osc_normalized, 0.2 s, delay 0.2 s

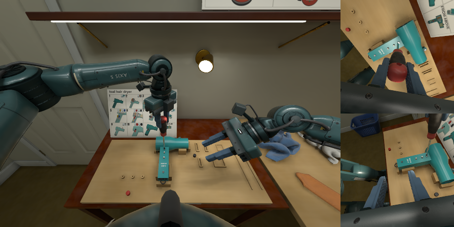R 326 -119 979, 1 77 -64, 100 0 0, 42. L 450 31 985, -1 0 -100, 74 -67 -1, 31. Base. Head 0 38. Camera 116 0 1289, 79 0 -61, 0 -100 0

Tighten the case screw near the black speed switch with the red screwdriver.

[0.000, 0.000, 0.000, 0.000, 0.000, 0.000, 0.23, 0.000, -0.005, 0.000, 0.001, 0.001, 0.700, 1.00, 0.000, 0.000, 0.000, 0.000, 0.000]
